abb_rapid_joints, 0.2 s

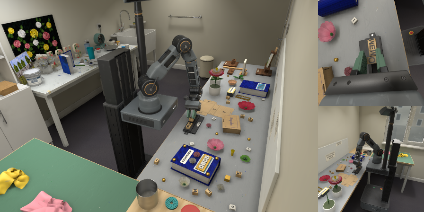R joints -44 39 129 -45 55 0, 312 91 876, 7 -73 -68, -99 3 -14, 25. Torso joints 541. Base. Camera 653 -1017 1677, -39 76 -53, 90 43 -5
MoveAbsJ [-43.9,39.1,129.0,-44.8,55.3,-0.1], vmax, fine, tool0;
g_MoveTo 25.0;
Set_torso [541.1];
Set_base [0.0,0.0,0.0];

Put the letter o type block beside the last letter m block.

MoveAbsJ [-44.0,39.9,128.8,-44.9,54.9,0.4], vmax, fine, tool0;
g_MoveTo 20.0;
